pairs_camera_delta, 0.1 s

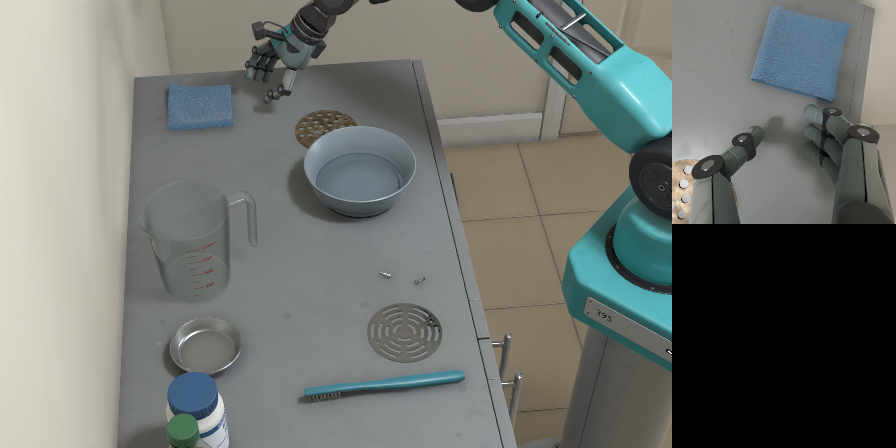R -122 -237 1912, -57 62 55, -37 -78 50, 35, tips 0 -26 122, 19 24 123, 0 24 123, -19 24 123. Camera 1248, -1 -70 -72

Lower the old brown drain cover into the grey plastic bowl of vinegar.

position x=+8 y=+8 z=-8 grip=+1 thumb thumb_x=+0 thumb_y=+0 thumb_z=+0 index index_x=+0 index_y=+0 index_z=+0 middle middle_x=+0 middle_y=+0 middle_z=+0 ring ring_x=+0 ring_y=+0 ring_z=+0
